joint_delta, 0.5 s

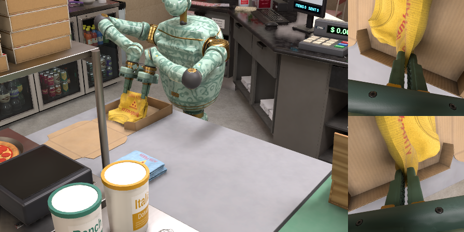R joints 121 25 -114 126 100 -82 33, 436 -77 969, 36 2 -93, 93 6 36, 6. L joints 90 21 -82 123 113 -131 59, 424 48 970, 34 3 -94, -94 -7 -34, 6. Torso joints 291. Base. Camera 1730 1556 1810, -64 -64 -43, -70 71 -1

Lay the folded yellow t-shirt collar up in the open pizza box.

R474488478540469505554499 L464496476534485507542499 B500500500
